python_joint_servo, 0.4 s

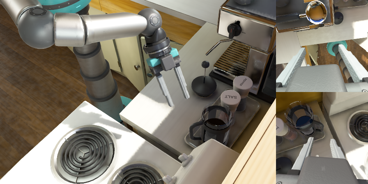R joints 91 21 -109 90 -125 74 -76, 540 -70 168, 53 -18 -83, -39 -92 -5, 40. L joints 134 35 -125 70 125 -97 26, 460 232 430, 0 0 -100, 0 -100 0, 80. Torso joints 403. Camera 848 -451 815, -50 39 -77, 73 67 -13
right.servo_j([1.589, 0.362, -1.894, 1.577, -2.179, 1.294, -1.325])
right.gripper.move(0.040)
left.servo_j([2.345, 0.608, -2.177, 1.217, 2.177, -1.696, 0.454])
left.gripper.move(0.080)
torso.move(0.403)

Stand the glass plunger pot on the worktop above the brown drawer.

right.servo_j([1.570, 0.346, -1.905, 1.544, -2.208, 1.282, -1.304])
right.gripper.move(0.023)
left.servo_j([2.344, 0.608, -2.177, 1.215, 2.177, -1.696, 0.453])
